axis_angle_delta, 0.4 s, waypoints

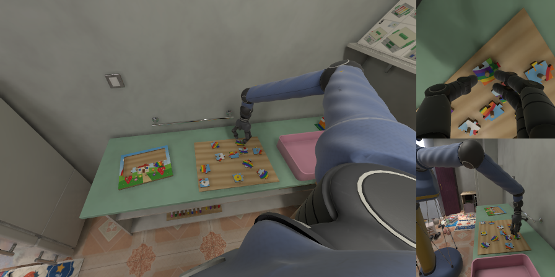R 715 -674 59, 1 0 -100, -93 -36 -1, 32, tips 0 -28 176, 15 26 178, -15 26 178. Base. Head -31 45. Camera 126 -52 901, 60 -36 -71, -51 -86 0

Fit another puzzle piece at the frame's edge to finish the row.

position: -0.3 0.0 -1.3; gripper: 2.3; thumb: 0.0 0.4 0.0; index: 0.0 -0.5 0.0; middle: 0.0 -0.5 0.0
base: 0.0 0.0 0.0
